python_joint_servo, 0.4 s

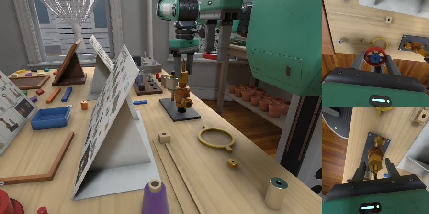R joints 100 41 -95 131 -82 86 146, 381 -128 165, 0 0 -100, 83 55 0, 54. L joints 114 39 -92 126 114 -90 87, 382 118 272, -1 0 -100, 0 -100 0, 59. Torso joints 531. Base. Camera 607 578 344, -18 -90 -40, -98 20 0
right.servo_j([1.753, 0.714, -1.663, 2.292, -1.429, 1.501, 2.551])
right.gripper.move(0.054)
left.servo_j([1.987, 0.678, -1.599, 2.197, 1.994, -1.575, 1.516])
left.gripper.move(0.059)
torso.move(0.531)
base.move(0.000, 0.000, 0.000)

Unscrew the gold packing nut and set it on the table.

right.servo_j([1.744, 0.717, -1.669, 2.294, -1.443, 1.497, 2.551])
left.gripper.move(0.049)
